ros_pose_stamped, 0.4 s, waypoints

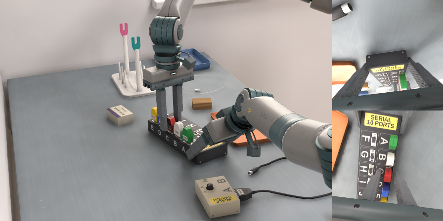R 632 -189 861, 0 0 -100, 94 34 0, 34. L 559 -86 827, 24 -67 -71, 94 34 0, 96. Camera 902 1136 1505, -18 -90 -41, -98 21 -5
right_pose: {position: {x: 0.6318, y: -0.1889, z: 0.8608}, orientation: {x: 0.576, y: 0.817, z: 0.001, w: 0.000}}
right_gripper: {position: 0.0338}
left_pose: {position: {x: 0.5588, y: -0.0857, z: 0.8271}, orientation: {x: 0.532, y: 0.755, z: -0.220, w: 0.313}}
left_gripper: {position: 0.0957}

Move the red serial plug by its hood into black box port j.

right_pose: {position: {x: 0.6318, y: -0.1890, z: 0.8608}, orientation: {x: 0.572, y: 0.820, z: 0.002, w: 0.000}}
left_pose: {position: {x: 0.5588, y: -0.0857, z: 0.8171}, orientation: {x: 0.533, y: 0.760, z: -0.219, w: 0.300}}
left_gripper: {position: 0.0855}
